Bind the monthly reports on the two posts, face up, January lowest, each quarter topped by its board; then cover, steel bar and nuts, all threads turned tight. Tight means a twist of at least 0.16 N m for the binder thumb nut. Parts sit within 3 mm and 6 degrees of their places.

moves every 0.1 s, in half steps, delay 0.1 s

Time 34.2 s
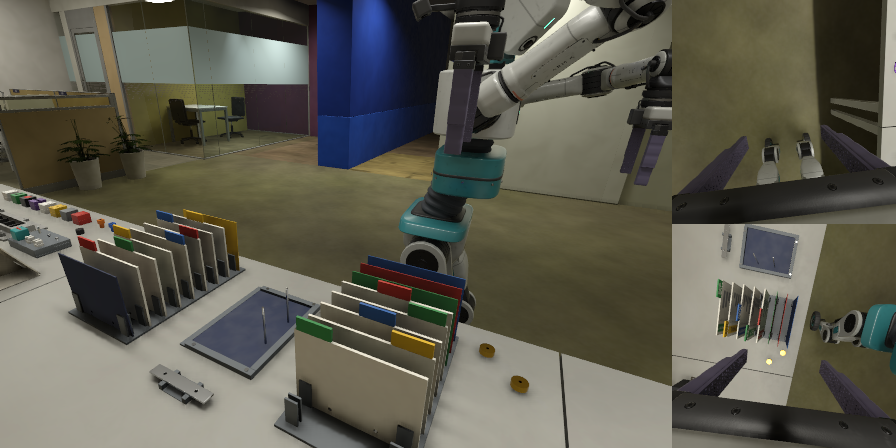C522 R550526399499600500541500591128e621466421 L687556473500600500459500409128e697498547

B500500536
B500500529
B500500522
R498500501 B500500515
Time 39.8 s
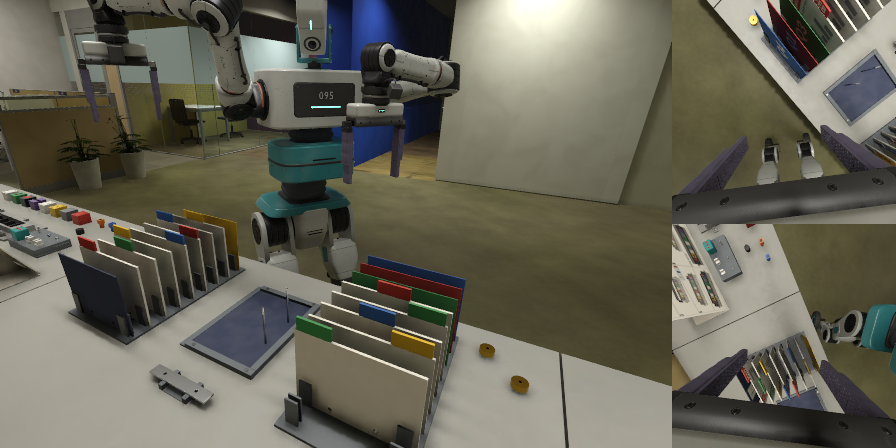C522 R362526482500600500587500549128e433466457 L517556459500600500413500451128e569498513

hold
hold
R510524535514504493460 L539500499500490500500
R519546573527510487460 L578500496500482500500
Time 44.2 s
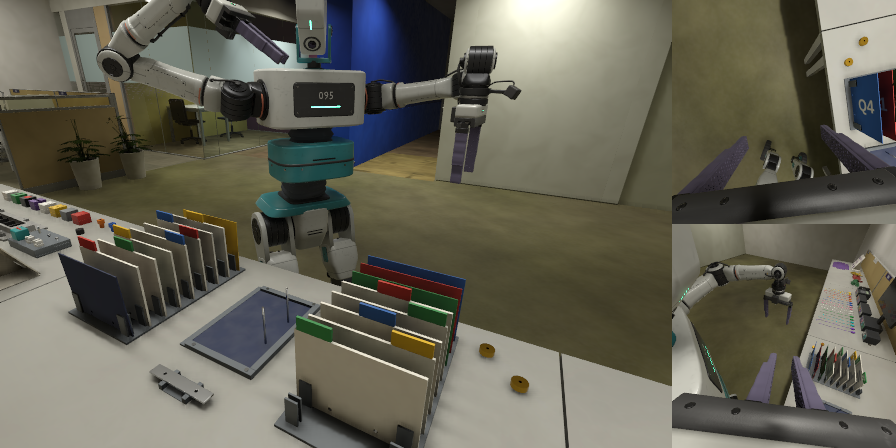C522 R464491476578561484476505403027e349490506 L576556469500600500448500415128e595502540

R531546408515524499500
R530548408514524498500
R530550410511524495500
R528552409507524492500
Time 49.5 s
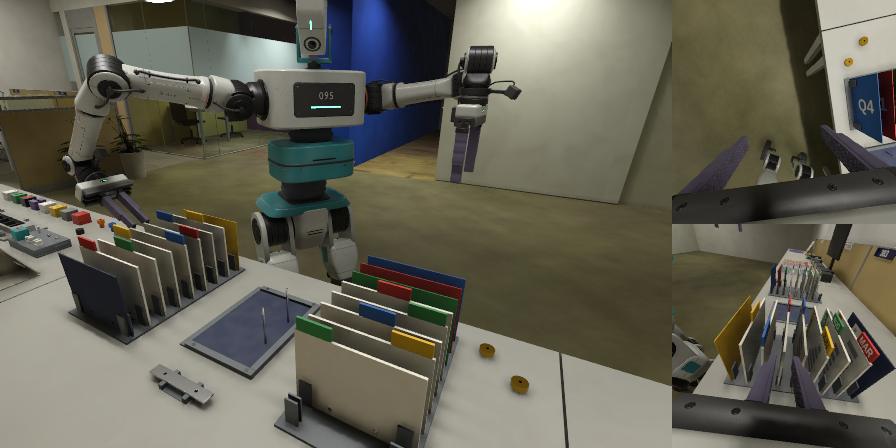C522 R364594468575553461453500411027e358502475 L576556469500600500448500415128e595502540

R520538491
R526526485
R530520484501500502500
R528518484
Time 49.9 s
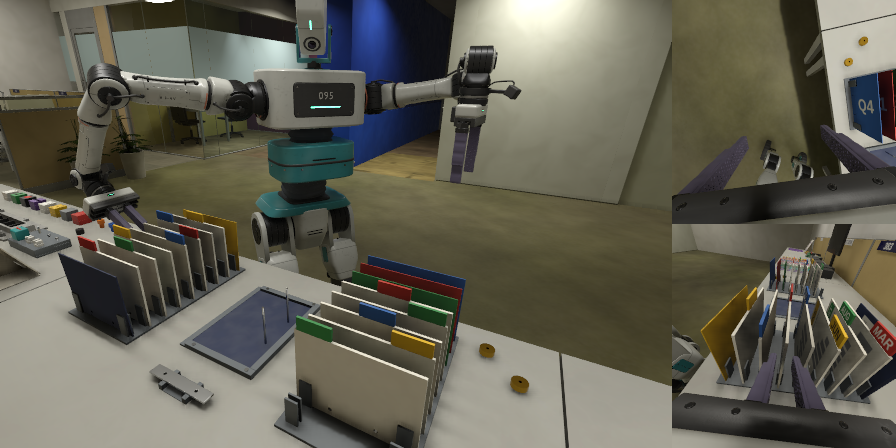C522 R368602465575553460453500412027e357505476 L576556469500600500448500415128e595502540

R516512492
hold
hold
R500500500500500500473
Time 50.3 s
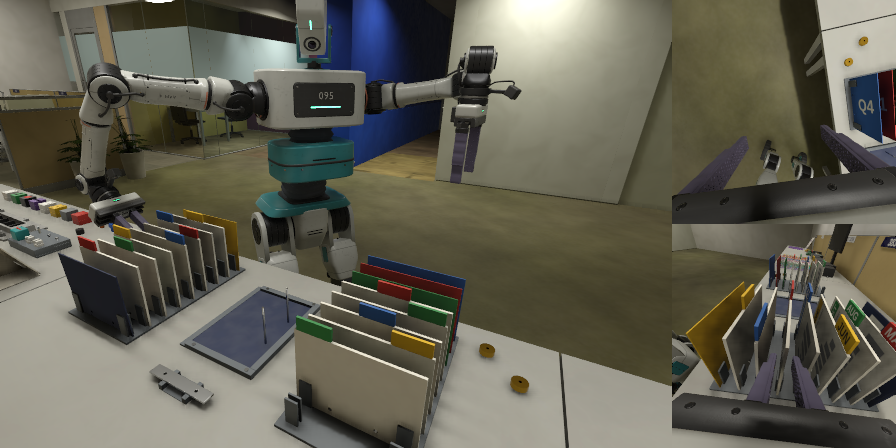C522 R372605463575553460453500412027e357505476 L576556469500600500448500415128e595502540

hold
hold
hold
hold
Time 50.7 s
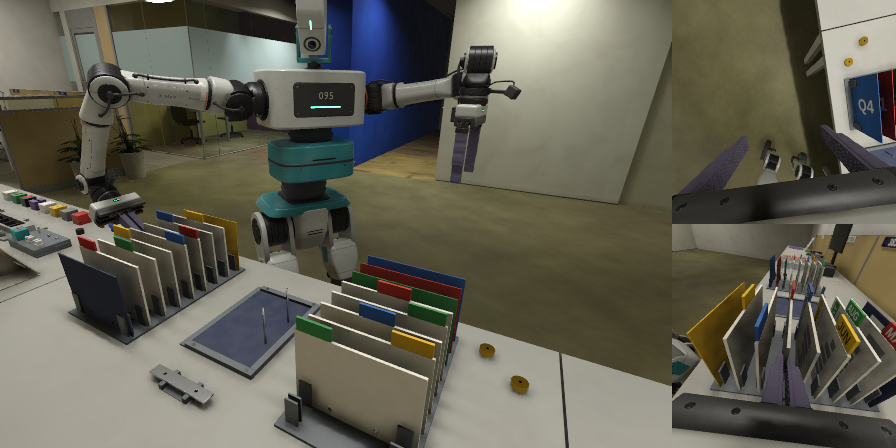C522 R372605464575553460453500412004e357505476 L576556469500600500448500415128e595502540

hold
R499494498
R499462498
R501424497497500499500
R514406491495500494500
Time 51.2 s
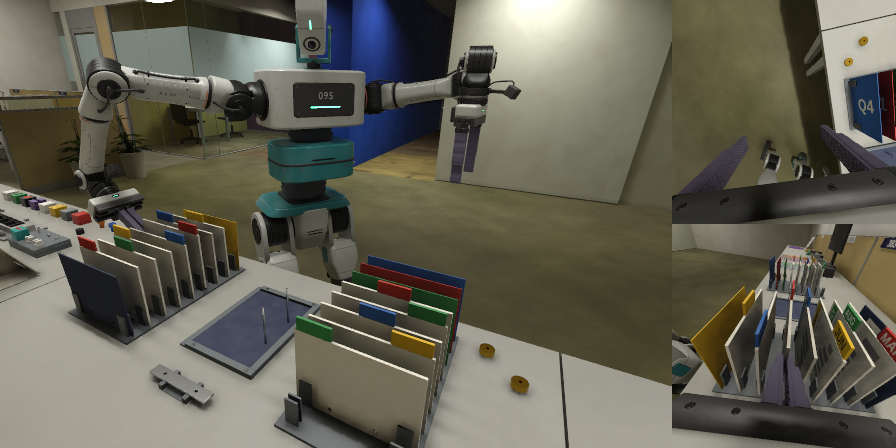C522 R372600464574554460453501412004e358502475 L576556469500600500448500415128e595502540

R531404481493502486500
R551412467497506479500
R566424457506512475500
R575436449514518473500
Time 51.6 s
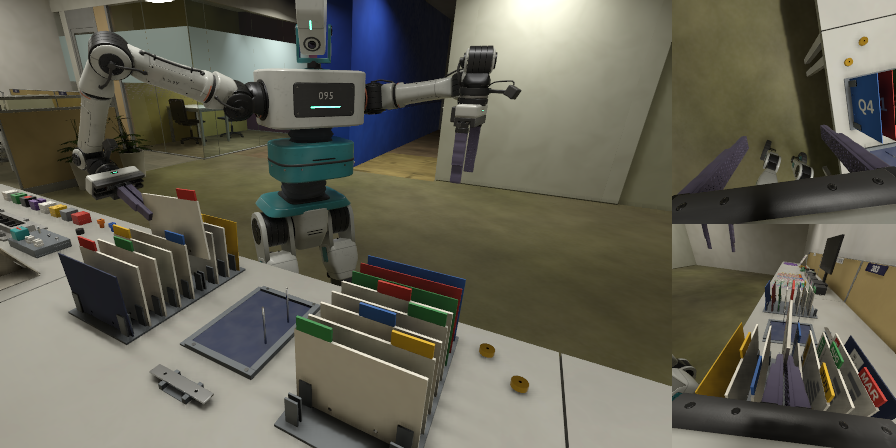C522 R380581458578545457450504414004e364489472 L576556469500600500448500415128e595502540

R579448443519520475500e541452485
R581460437520520477500
R583472436520520477500
R584478435519520475500
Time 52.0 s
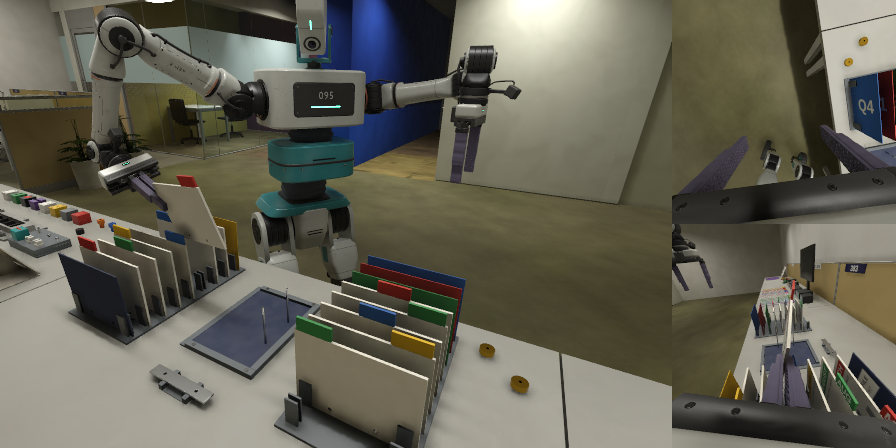C522 R398570445578539451440526425004e373477470 L576556469500600500448500415128e595502540

R584486435522522476500
R585492437522522476500
R588496438519522475500e507496497
R589500440517522476500e498508496
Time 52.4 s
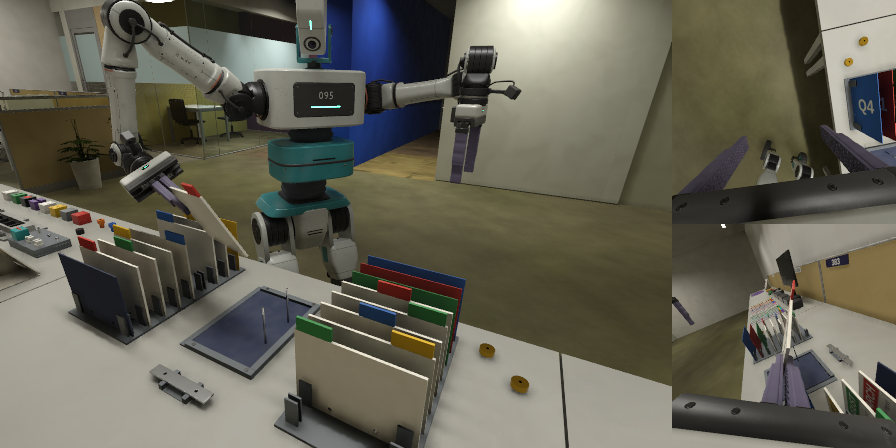C522 R417568432576534444435548441004e378471470 L576556469500600500448500415128e595502540

R591506444517522474500e485522496
R592508447514524473500e469542495
R592510452511524472500e455564495
R592510461510522471500e446590494
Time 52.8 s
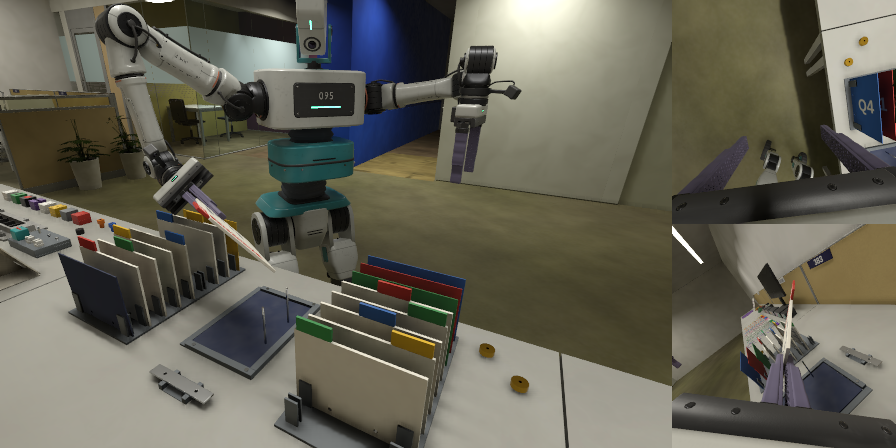C522 R437569420571527435437566460004e376475468 L576556469500600500448500415128e595502540

R590510470510520469500e438618501
R580504486508520470500e434640516
R563500503506520471500e431664542
R542496518504520471500
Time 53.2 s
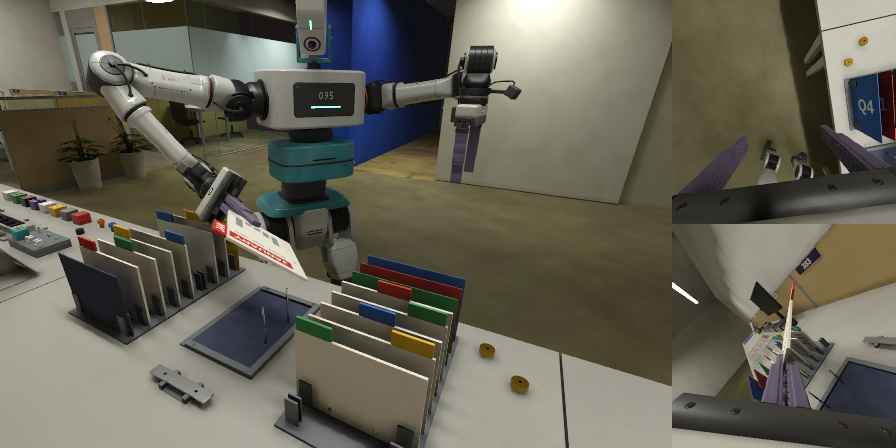C522 R456571415565518426449582475004e363499469 L576556469500600500448500415128e595502540

R527494529504520471500
R521500543502522472500
R518512556503524474500
R509524560501526475500e530638592
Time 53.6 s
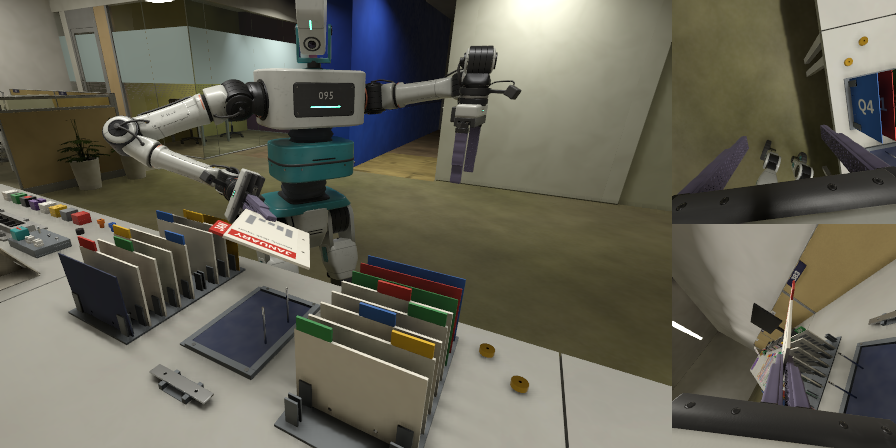C522 R461571423554508416464592485004e354536487 L576556469500600500448500415128e595502540

R497534559502528477500e541614591
R489548547504532480500e547596590
R482560533503532483500e554580581
R485568511502532481500e561572564
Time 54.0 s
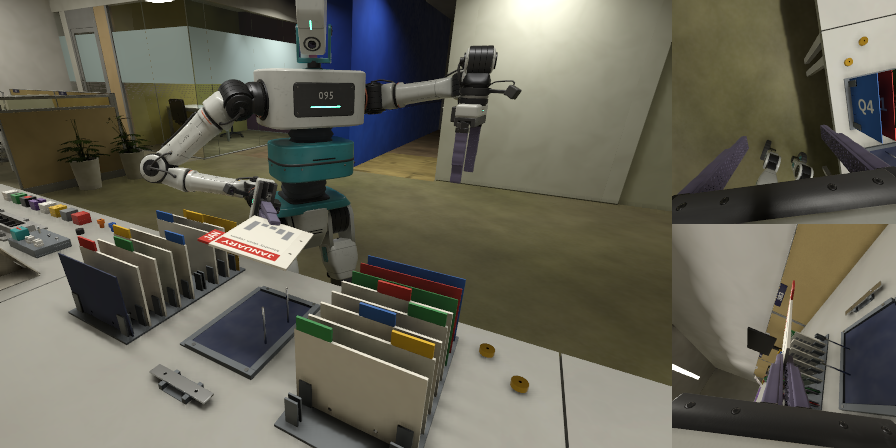C522 R460579434534502406477597494004e363563507 L576556469500600500448500415128e595502540

R491576491502532481500
R494576474504528480500
R493572466507524481500
R492548475507516486500
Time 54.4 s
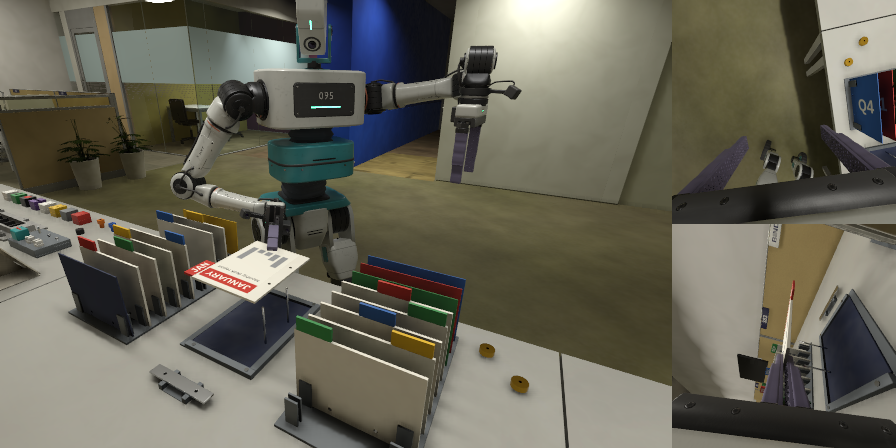C522 R458596432512501401491600500004e378578518 L576556469500600500448500415128e595502540

R498518490
R499502498
hold
hold
R503504501498502501500
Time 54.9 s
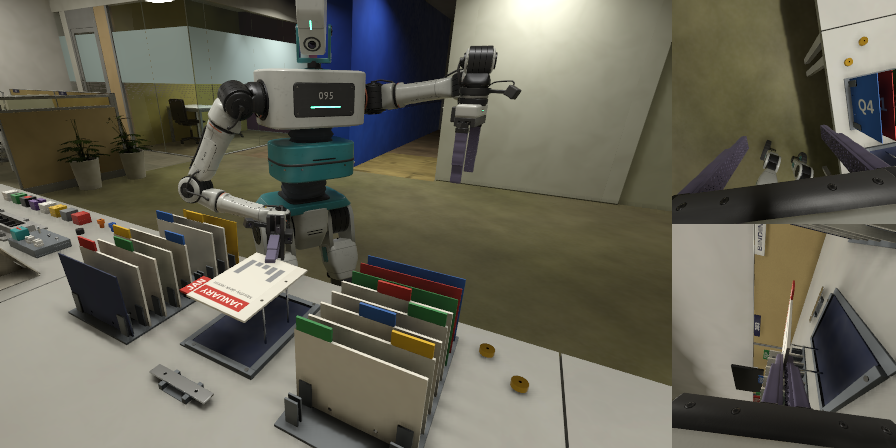C522 R458600429507503400495600503004e383581519 L576556469500600500448500415128e595502540

R505510502496504502500
R505512502
R503512501
R500510500
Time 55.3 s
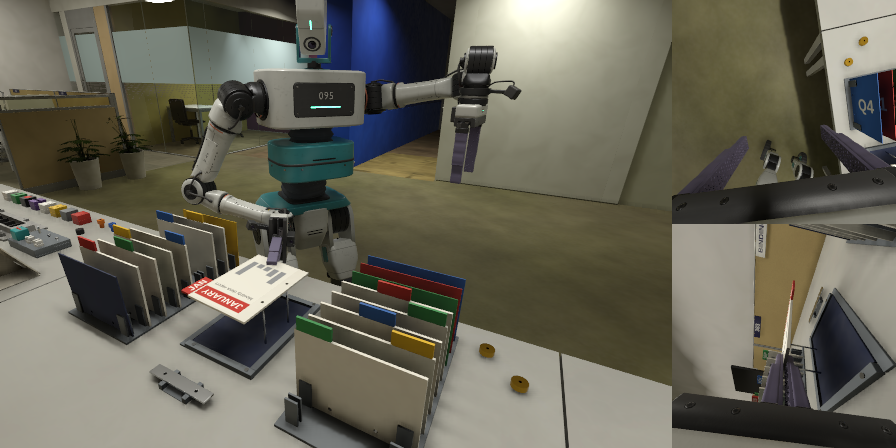C522 R458601429505502400495600502004e386583519 L576556469500600500448500415128e595502540

R500510500
R500508500
R501510502
hold
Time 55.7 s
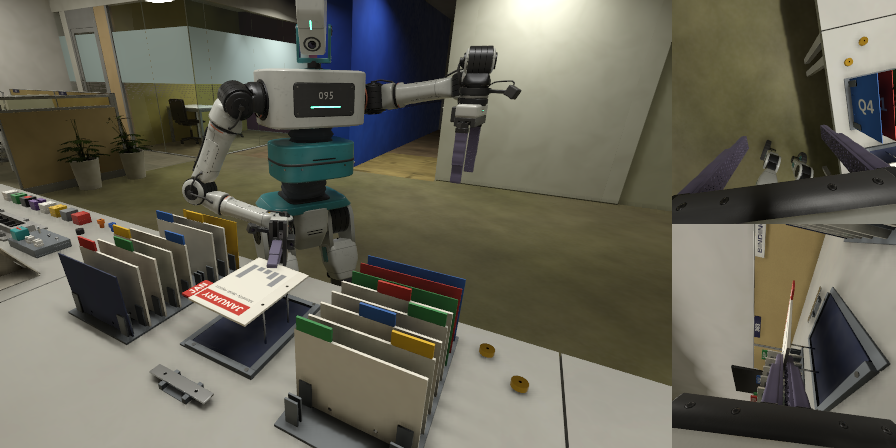C522 R458603429505501400495600501004e386583519 L576556469500600500448500415128e595502540

R500508500
hold
hold
R500494500
R500484500
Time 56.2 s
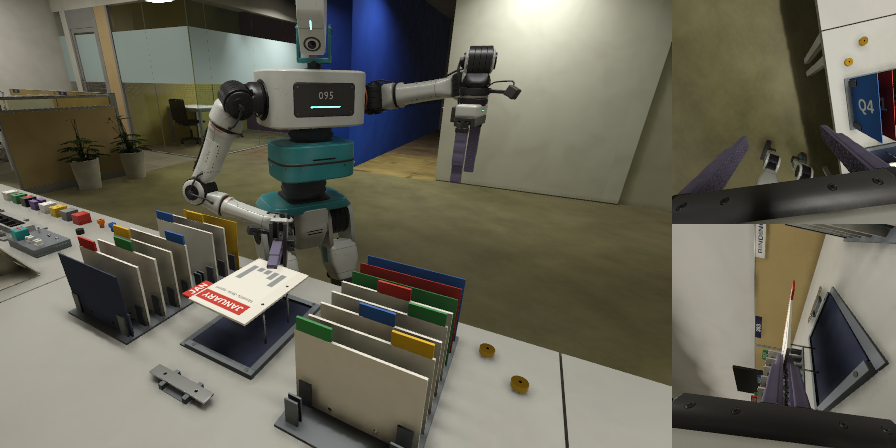C522 R458604429505500400496600500004e386583519 L576556469500600500448500415128e595502540

R500484500
hold
hold
R500498500
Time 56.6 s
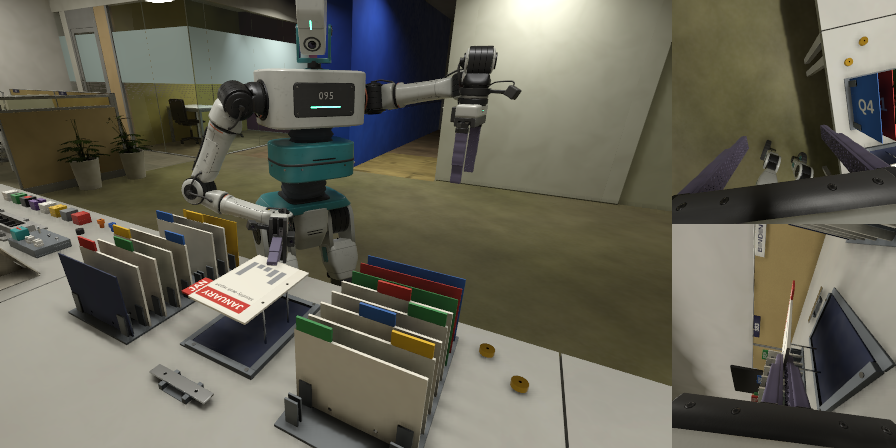C522 R458602429505502400495600502004e386583519 L576556469500600500448500415128e595502540

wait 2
R499498503
R497500504499500498500
R498504501
R500508500
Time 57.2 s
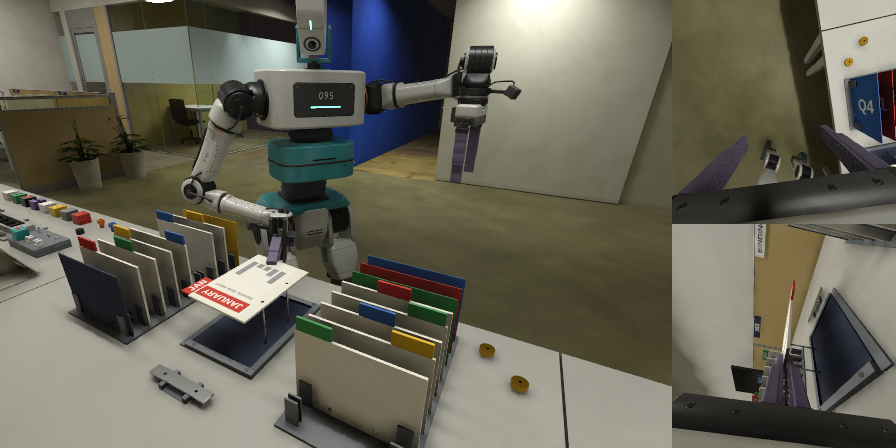C522 R458602430505502400496600502004e385583520 L576556469500600500448500415128e595502540

R500510500
R500510500
R500508500
R500508500
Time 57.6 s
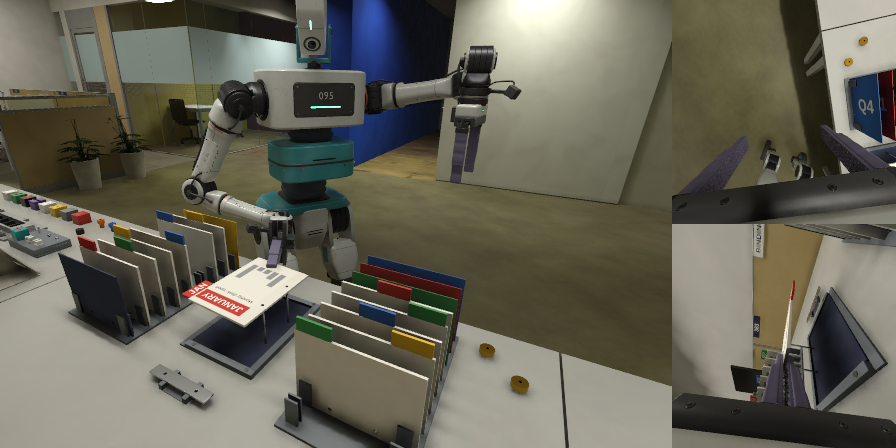C522 R458604430505502400496600502004e386583520 L576556469500600500448500415128e595502540

hold
hold
hold
R500516500506500504500
R502530499512500507500
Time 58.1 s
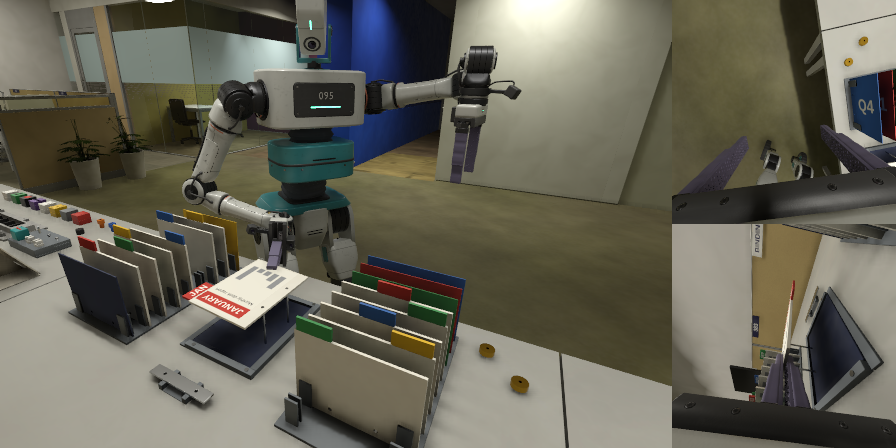C522 R458605430505502400496600502004e386583520 L576556469500600500448500415128e595502540

R502536499512502507500
R504538498514502507500
R502538499515502508500
R502536499517500507515
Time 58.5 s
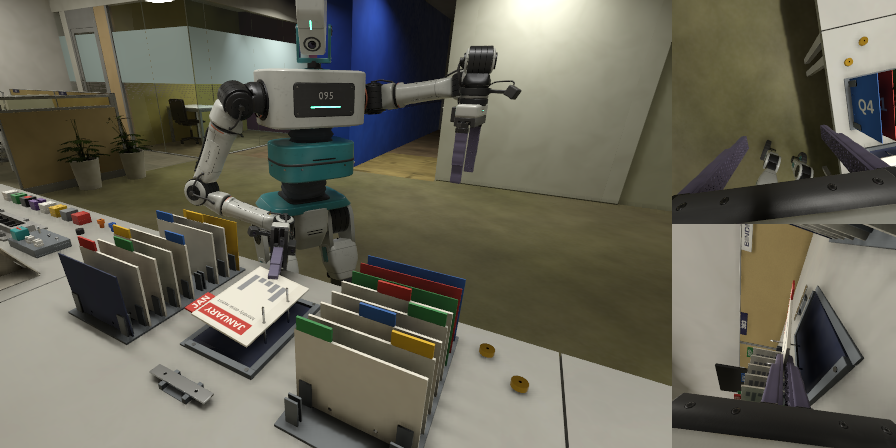C522 R459612430504512401491599511004e388584520 L576556469500600500448500415128e595502540

R502532499516502506500
hold
hold
Re497498488
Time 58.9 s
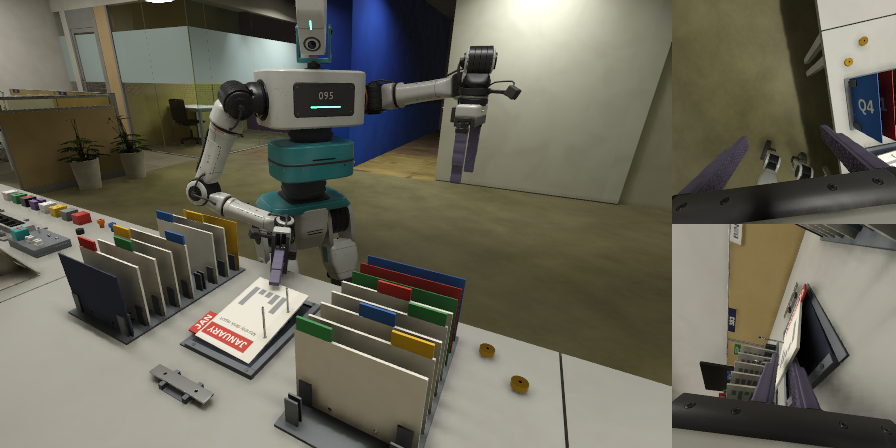C522 R459617429503519402487598518019e389584521 L576556469500600500448500415128e595502540

Re491496467
Re486492447
Re487490440
Re489488439
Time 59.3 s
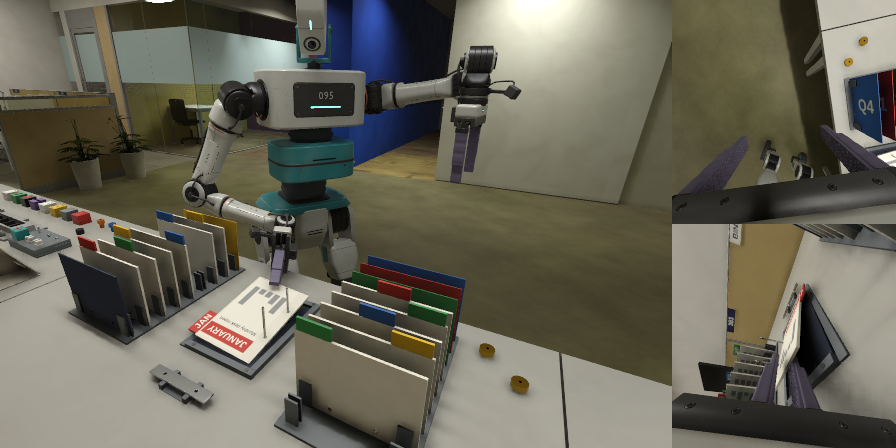C522 R459617429503519402488597519019e387583514 L576556469500600500448500415128e595502540

Re493488439
R500498504e494490454
R496496520e494496492
R495492536e491498518
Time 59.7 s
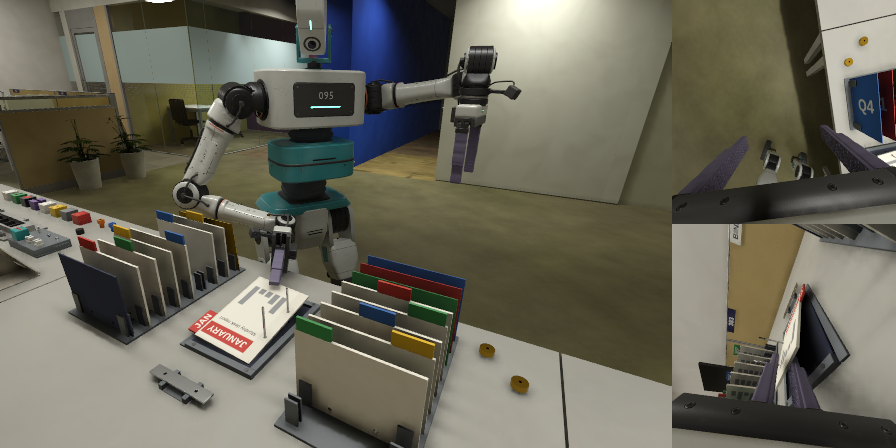C522 R459617430503519402487597519019e385581502 L576556469500600500448500415128e595502540

R495490545
R494482534499496503508
R491458504498484510500
R490432485497472517500
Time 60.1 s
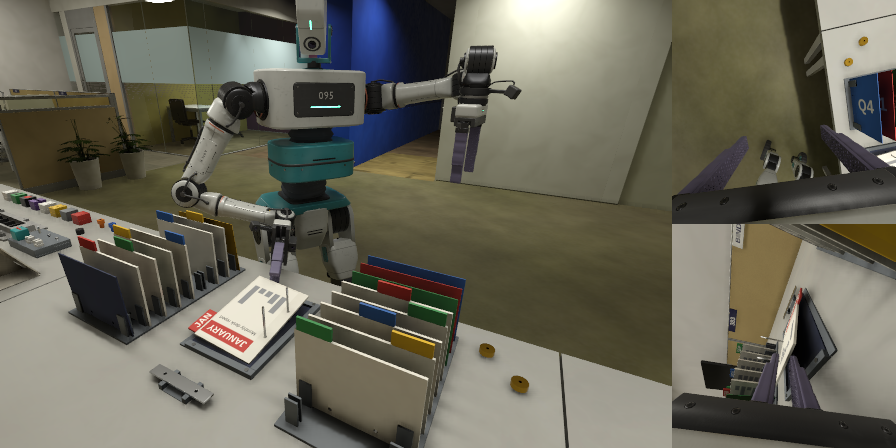C522 R457614438504519402487597519019e383580506 L576556469500600500448500415128e595502540

R498414486496468520500
R506408493494468520500
R515412490494468520500
R525422482492468520500
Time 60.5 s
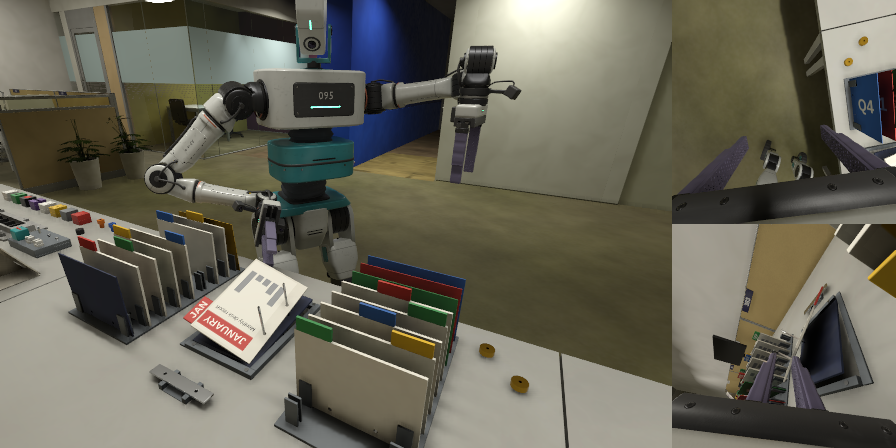C522 R457597435523519405470595512027e368566496 L576556469500600500448500415128e595502540

R536434469491470518500
R545446459491470518500
R552458451489468519500
R554468446490468520500
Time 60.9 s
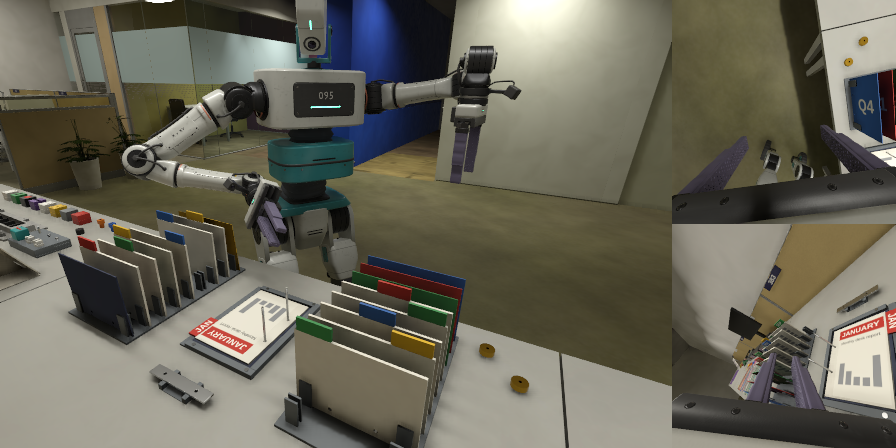C522 R464582429542519411455589498027e363552485 L576556469500600500448500415128e595502540

R555478443490470520500
R555486443487470519500
R551494445487470519500
R548500448488470521500
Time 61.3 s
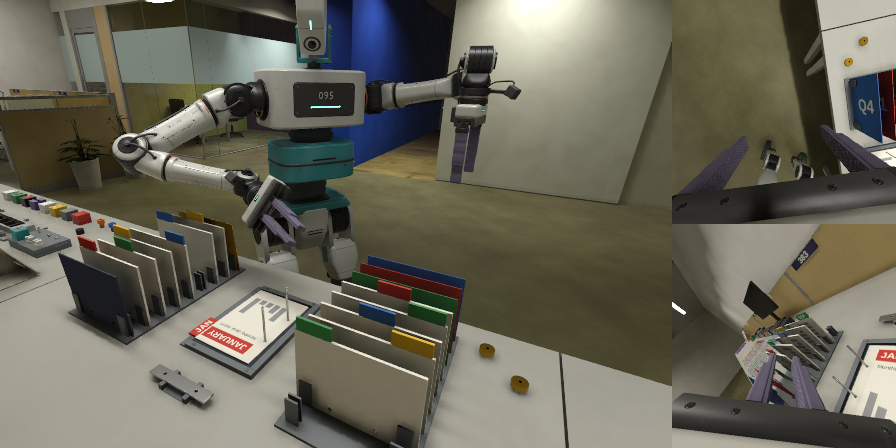C522 R476577417559519422445581478027e364546477 L576556469500600500448500415128e595502540

R544506453488472521500
R541510456488472521500
R537514460489472523500
R530514466487474524500
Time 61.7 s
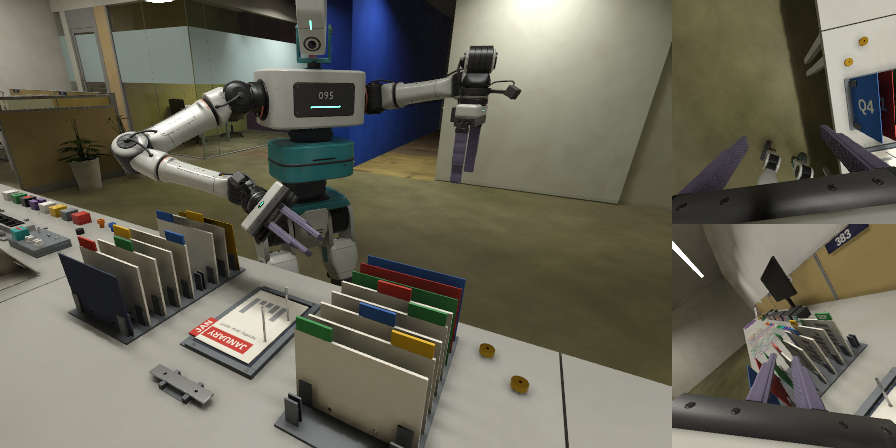C522 R486578406571522434440568458027e368544470 L576556469500600500448500415128e595502540

R526514472485474525500
R523516478486476527500
R516516483486478527500
R512518488484478527500
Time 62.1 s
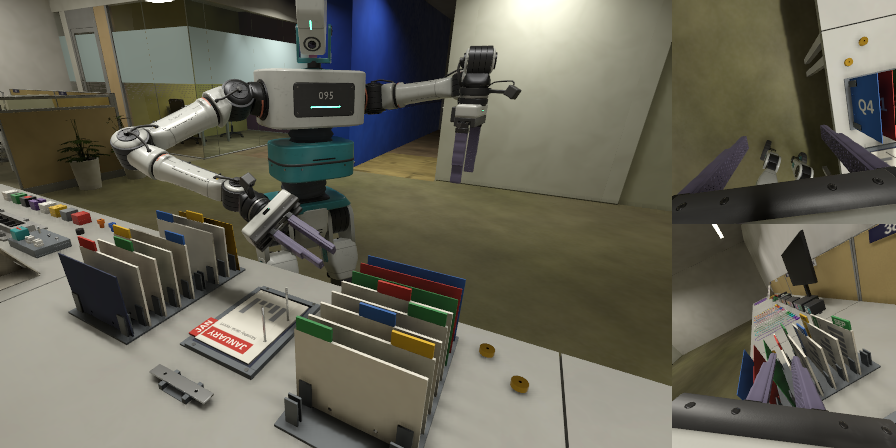C522 R493581400578530446439551440027e373539463 L576556469500600500448500415128e595502540

R507518492482480528500
R504518494482482528500
R501520497482482528500
R502522499482480528500
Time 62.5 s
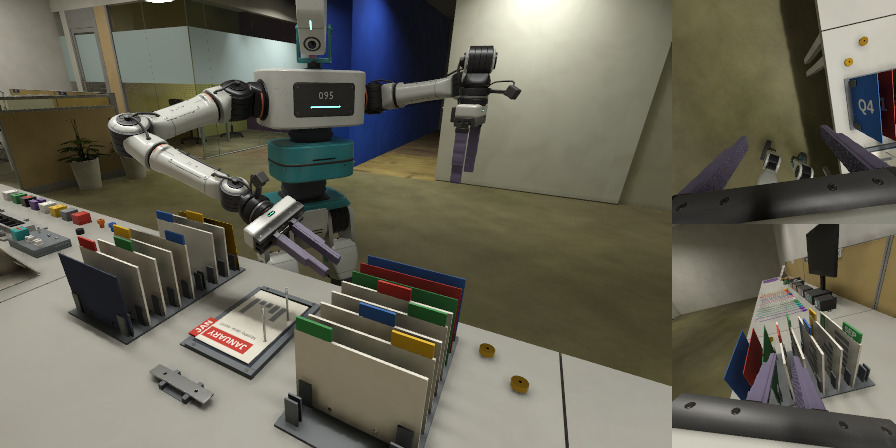C522 R495585398579540453441530425027e377530456 L576556469500600500448500415128e595502540

R504528498482482526500
R508534494483484526500
R517542490486484522500
R523538487490488516500
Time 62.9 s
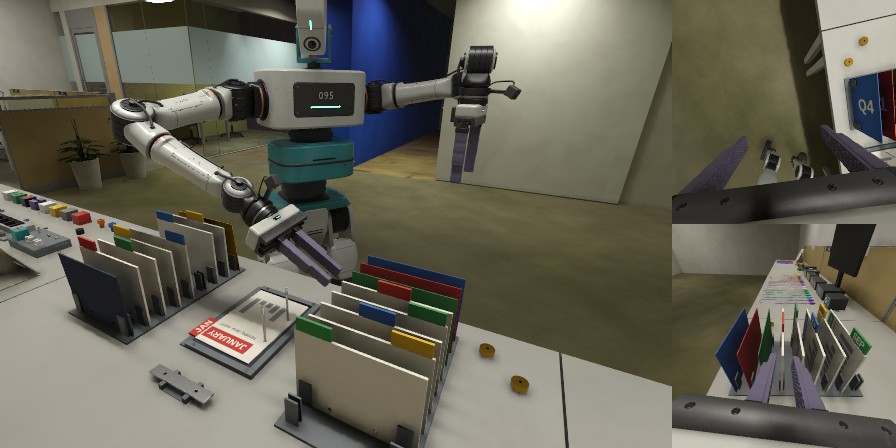C522 R495591397576549458448508415027e382523451 L576556469500600500448500415128e595502540

R514524493495494509500
R504506498
hold
R499500503500500500500
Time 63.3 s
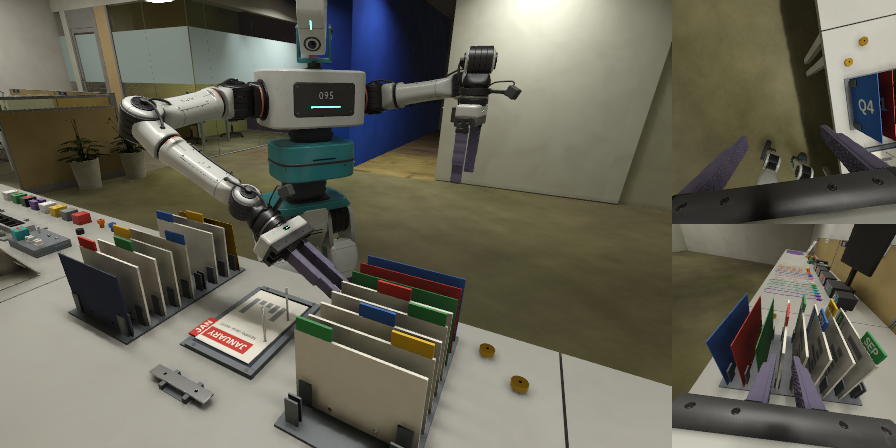C522 R499596395575553460453500412027e388522448 L576556469500600500448500415128e595502540

R500500500
hold
hold
R512520497
R523538491
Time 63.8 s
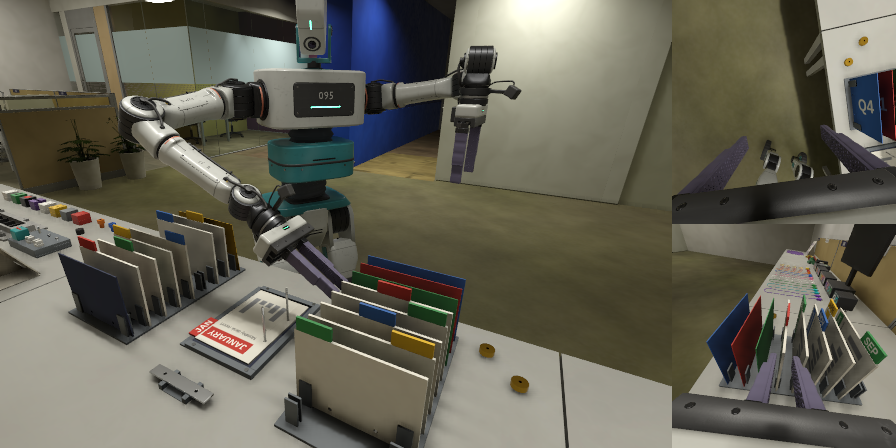C522 R498596396575553460453500412027e388522448 L576556469500600500448500415128e595502540

R525546488
R523540489
R515524495
hold
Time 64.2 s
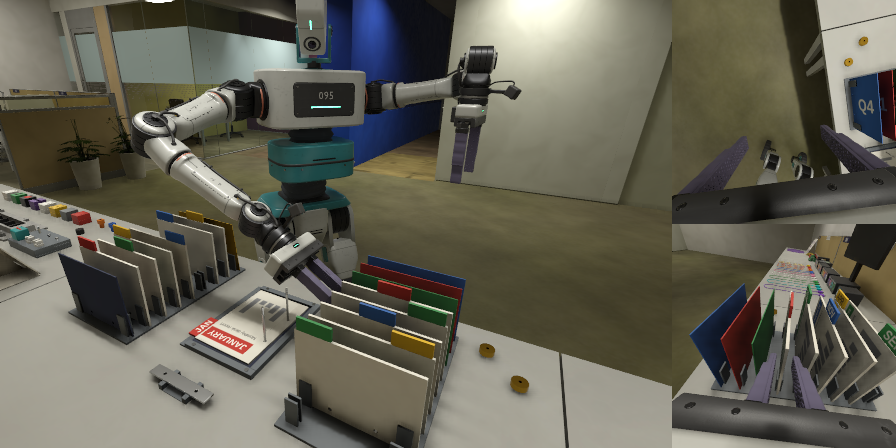C522 R504605393575553460453500412027e394530446 L576556469500600500448500415128e595502540

R499500498
R498500501500500500473
R500500500
hold
R500500500
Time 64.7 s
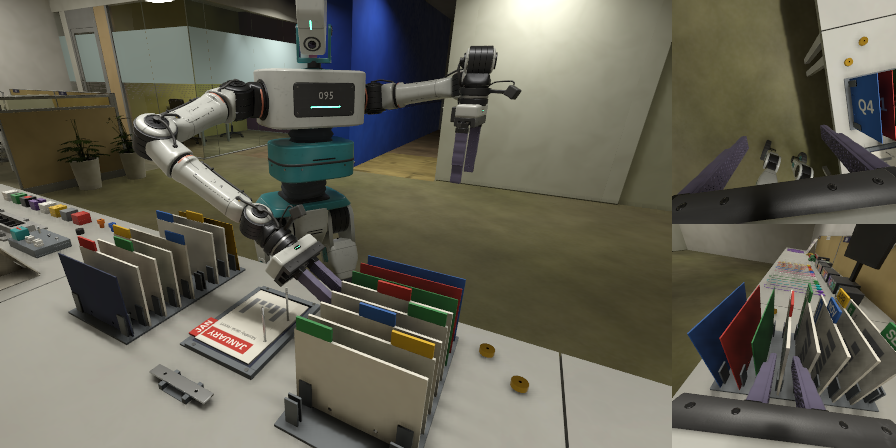C522 R504605393575553460453500412027e395531446 L576556469500600500448500415128e595502540

hold
hold
R500494500
R500460500
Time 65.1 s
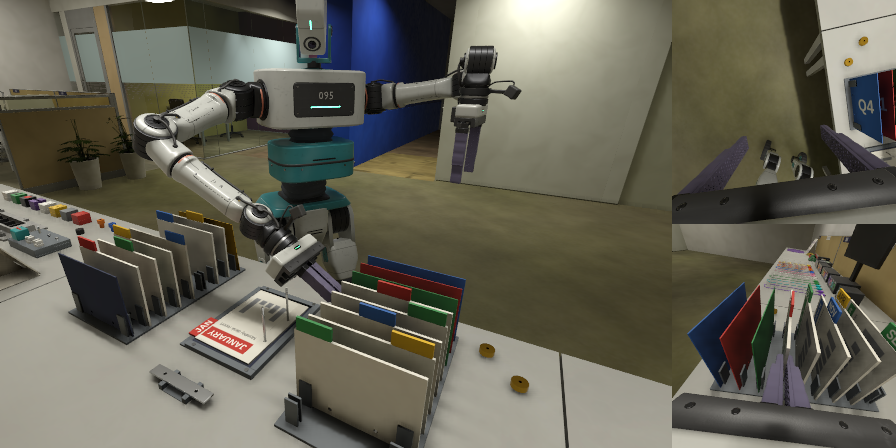C522 R504605393575553460453500412004e395531446 L576556469500600500448500415128e595502540

R502422499499500498500
R505406496495500494500
R508406494493500486500
R506412493494504478500
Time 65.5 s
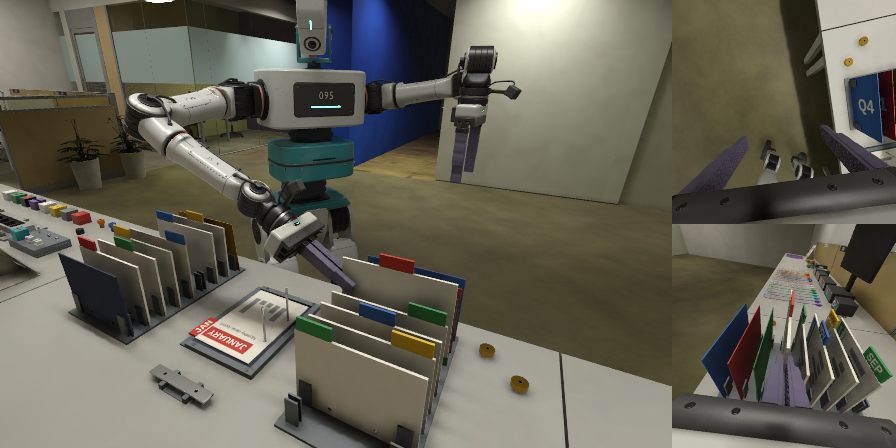C522 R505590393576550459453500412004e393520445 L576556469500600500448500415128e595502540

R501420493499508474500
R495428494503510470500
R490434494507514468500
R484442494509516467500
